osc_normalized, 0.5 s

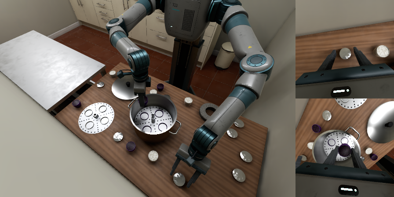R 688 72 1002, 0 0 -100, -87 -49 0, 51. L 880 411 863, 49 -1 -87, -1 -100 0, 74. Base. Camera 1018 352 1586, -48 -36 -80, -56 83 -4

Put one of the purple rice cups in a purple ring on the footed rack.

[0.007, 0.000, -0.494, 0.000, 0.000, 0.000, 0.22, 0.000, 0.009, -0.238, -0.004, -0.015, 0.013, -0.15, 0.000, 0.000, 0.000]
